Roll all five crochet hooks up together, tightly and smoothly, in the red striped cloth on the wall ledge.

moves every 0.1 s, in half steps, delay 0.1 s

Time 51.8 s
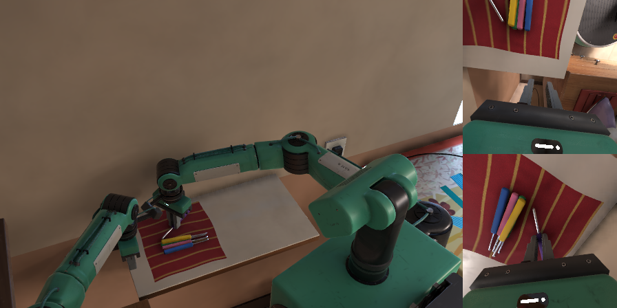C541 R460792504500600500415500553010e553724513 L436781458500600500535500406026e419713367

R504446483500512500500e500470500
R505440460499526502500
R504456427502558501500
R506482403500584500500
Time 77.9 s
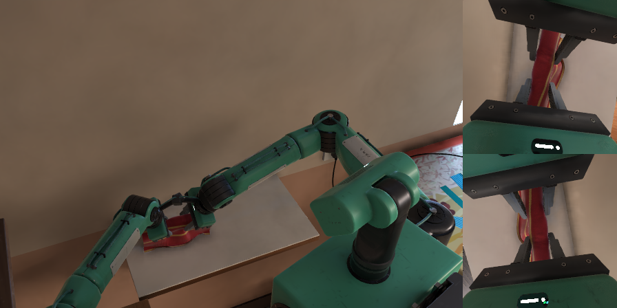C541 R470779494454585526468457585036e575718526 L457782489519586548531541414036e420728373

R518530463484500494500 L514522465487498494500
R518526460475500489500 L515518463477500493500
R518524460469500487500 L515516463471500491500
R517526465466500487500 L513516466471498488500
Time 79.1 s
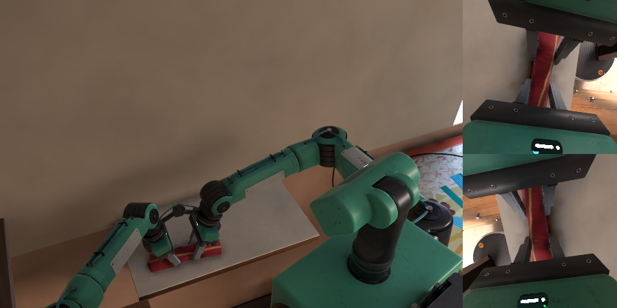C541 R476792478468594488465500594036e576730526 L464793472533594510534498406036e421729378

hold
L498496506
hold
hold
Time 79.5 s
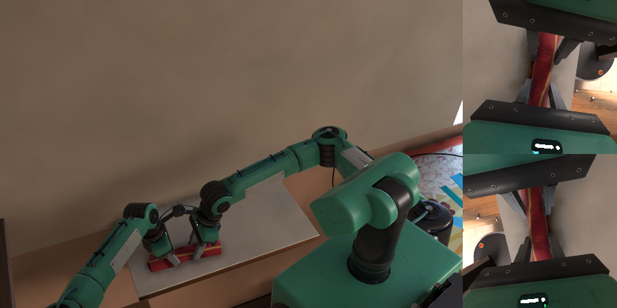C541 R476792478468594488465500594036e576730526 L464794472533594510534498406036e421729378

hold
hold
hold
hold
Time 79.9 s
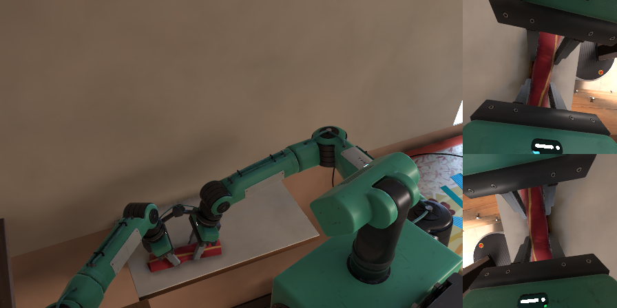C541 R476792478468594488465500594036e576730526 L464794472533594510534498406036e421729378

hold
hold
hold
hold
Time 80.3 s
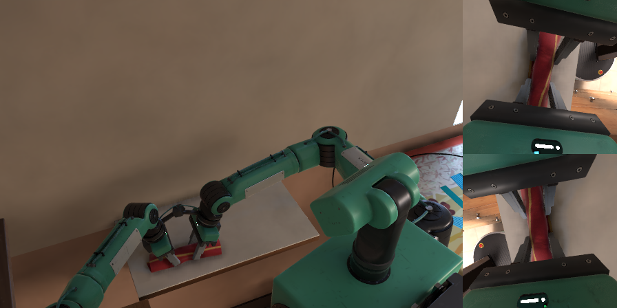C541 R476792478468594488465500594036e576730526 L464794472533594510534498406036e421729378

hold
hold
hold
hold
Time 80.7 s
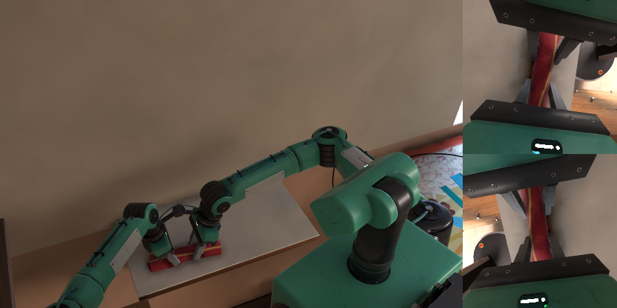C541 R476792478468594488465500594036e576730526 L464794472533594510534498406036e421729378

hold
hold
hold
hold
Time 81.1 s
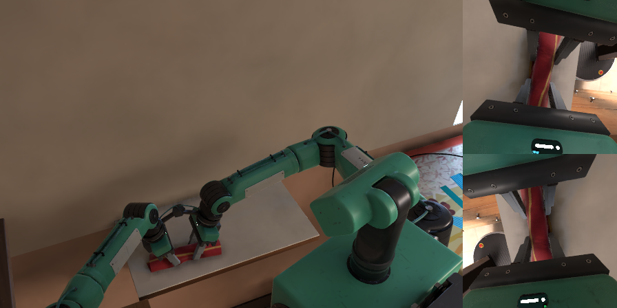C541 R476792478468594488465500594036e576730526 L464794472533594510534498406036e421729378

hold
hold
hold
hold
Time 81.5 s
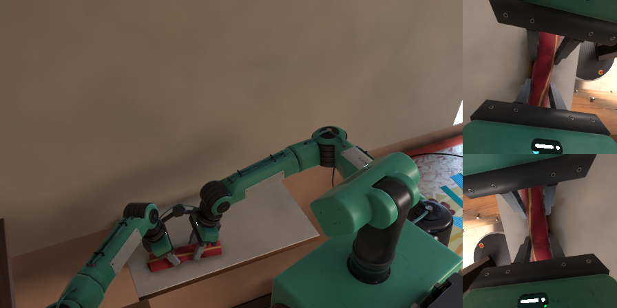C541 R476792478468594488465500594036e576730526 L464794472533594510534498406036e421729378

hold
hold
L502498501500500500500
hold
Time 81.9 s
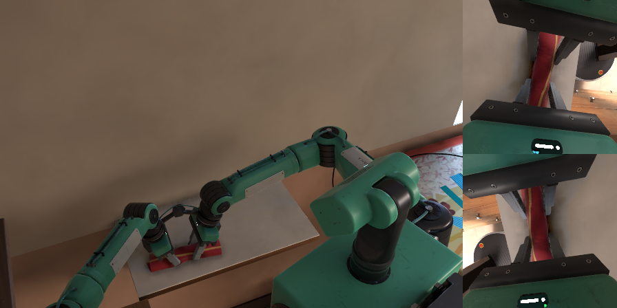C541 R476792478468594488465500594036e576730526 L464794472533594510534498406036e421729378

hold
R500498506
R500498506502500501524 L499498504502500501524
hold
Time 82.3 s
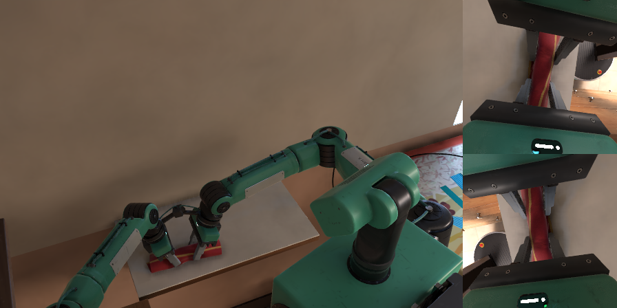C541 R476792477468594488465500594036e576730526 L464794472534594510534498406036e421729378

hold
hold
hold
hold
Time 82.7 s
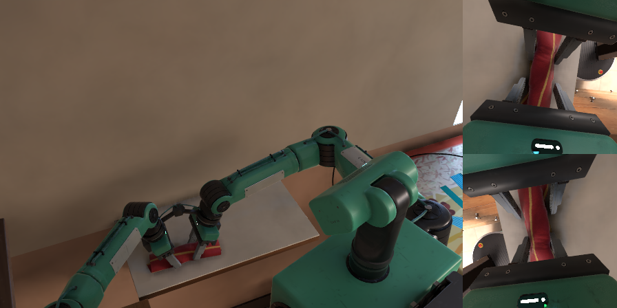C541 R476792479468594488465499594060e577730526 L463794473533594510534498406060e421729378

hold
hold
L503498500
R503490500 L502490501502498501500
R503478500 L500476503
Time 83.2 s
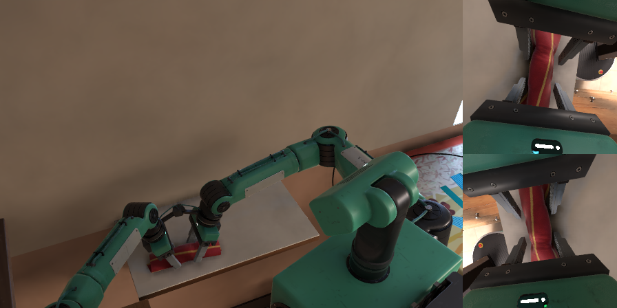C541 R476792478468594488465499594060e576730526 L463794473533594510534498406060e421729378

R503462500 L499458502502498501500
R504448498 L500444500
R511436499501502496500 L495434496499500504500
R521430500505502488500 L489432488495500512500
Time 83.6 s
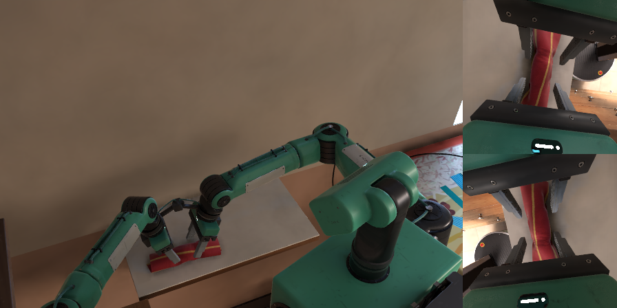C541 R476783478468594489465499594060e577725527 L463784473532594512535500406060e421724377

R534428500507500480500e487442497 L478428479493500520500e497448500
R544426501509500474500e485432493 L469426471491500526500e497440500
R550424500512500471500 L465424467488500529500e500438497
R552426500513500469500 L465426467487500531500
